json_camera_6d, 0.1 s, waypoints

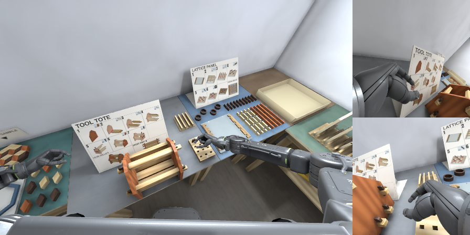R 114 147 699, -81 53 26, -27 -72 64, 8, tips 12 24 104, 13 55 105, 5 36 62, -8 34 55, -18 33 50. L -478 174 551, 94 16 29, 9 71 -69, 8, tips 12 -25 105, 13 -53 105, 5 -36 62, -8 -33 56, -18 -33 50. Base. Camera 738, 0 -63 -78
{"right": {"position": [0.114, 0.147, 0.699], "rotation": [-0.525, -0.448, -0.724, -0.271, -0.718, 0.641], "gripper": 0.008, "thumb": [0.012, 0.024, 0.104], "index": [0.013, 0.055, 0.105], "middle": [0.005, 0.036, 0.062], "ring": [-0.008, 0.034, 0.055], "little": [-0.018, 0.033, 0.050]}, "left": {"position": [-0.478, 0.174, 0.551], "rotation": [0.318, -0.681, -0.659, 0.090, 0.714, -0.694], "gripper": 0.008, "thumb": [0.012, -0.025, 0.105], "index": [0.013, -0.053, 0.105], "middle": [0.005, -0.036, 0.062], "ring": [-0.008, -0.033, 0.056], "little": [-0.018, -0.033, 0.050]}, "base": [0.000, 0.000, 0.000]}

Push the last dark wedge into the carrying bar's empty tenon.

{"right": {"position": [0.135, 0.123, 0.736], "rotation": [-0.559, -0.464, -0.687, -0.240, -0.703, 0.670], "gripper": 0.008, "thumb": [0.013, 0.024, 0.104], "index": [0.012, 0.055, 0.105], "middle": [0.005, 0.037, 0.062], "ring": [-0.008, 0.033, 0.055], "little": [-0.018, 0.033, 0.050]}, "left": {"position": [-0.478, 0.174, 0.551], "rotation": [0.322, -0.683, -0.656, 0.087, 0.711, -0.698], "gripper": 0.007, "thumb": [0.013, -0.024, 0.104], "index": [0.013, -0.053, 0.105], "middle": [0.005, -0.036, 0.062], "ring": [-0.008, -0.033, 0.055], "little": [-0.018, -0.032, 0.050]}, "base": [0.000, 0.000, 0.000]}
